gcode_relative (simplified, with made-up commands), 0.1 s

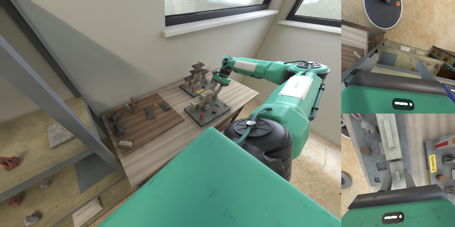R 410 -749 959, 4 24 -97, 99 -15 0, 33. L 316 278 1222, 0 0 -100, 0 100 0, 110. Base. Head -41 48. Camera 112 -54 1478, 50 -44 -75, -66 -75 0

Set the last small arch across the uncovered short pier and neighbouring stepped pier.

T1 G91 G1 X0.3 Y1.3 Z-2.0 A0.0 B0.0 C0.0 S0.4
